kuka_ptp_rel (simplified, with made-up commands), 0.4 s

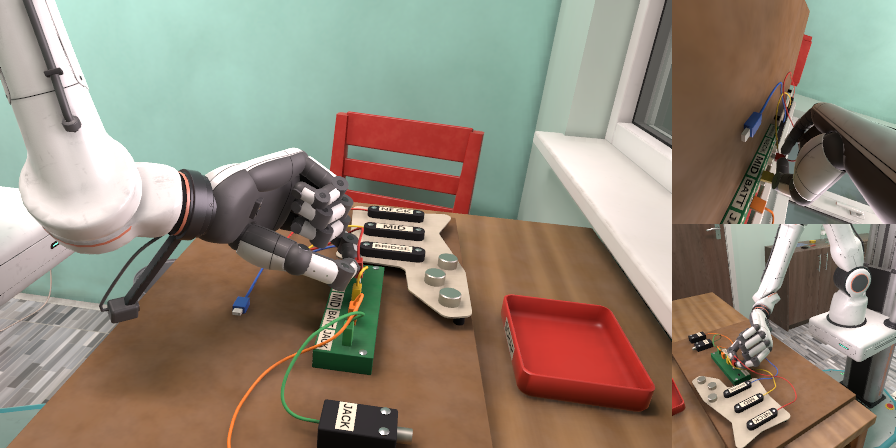R joints 21 20 138 -50 -77 -31, 606 30 825, 92 7 -38, -6 100 4, 0, tips 24 50 155, 26 79 157, 9 64 89, -15 61 79, -31 59 72. Torso joints 397. Base. Camera 645 -515 1106, -12 91 -40, 99 15 6

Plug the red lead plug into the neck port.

PTP_REL {A1 0.07, A2 0.68, A3 -0.25, A4 0.19, A5 -0.21, A6 -0.37}
GRIP(0.3)
SET_thumb({thumb_x 0.3, thumb_y 1.4, thumb_z -0.4})
SET_index({index_x 0.0, index_y -1.3, index_z -1.0})
